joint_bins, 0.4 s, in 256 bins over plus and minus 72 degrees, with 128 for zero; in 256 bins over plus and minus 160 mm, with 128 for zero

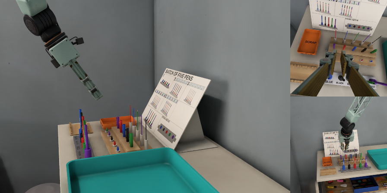R joints 31 39 108 -65 32 -64, 663 -561 1001, -1 -55 -84, -100 0 1, 15. Torso joints 152. Camera -449 -431 1223, 94 -28 -21, -29 -96 -1

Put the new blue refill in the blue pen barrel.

141 131 114 180 127 67 21 128
